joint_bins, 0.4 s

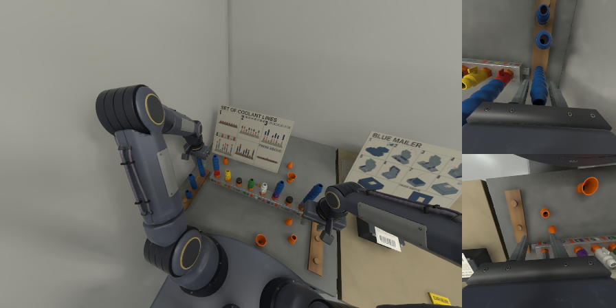R joints -14 14 1 130 -29 45 37, 321 -164 152, 0 0 -100, 0 100 0, 45. L joints 3 25 -23 104 -12 45 -15, 421 370 122, 0 0 -100, 0 100 0, 41. Torso joints 581. Base. Camera 44 32 742, 60 26 -75, 40 -92 0

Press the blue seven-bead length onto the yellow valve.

128 128 128 128 128 128 128 104 128 128 128 128 128 127 128 3 128 128 128 128
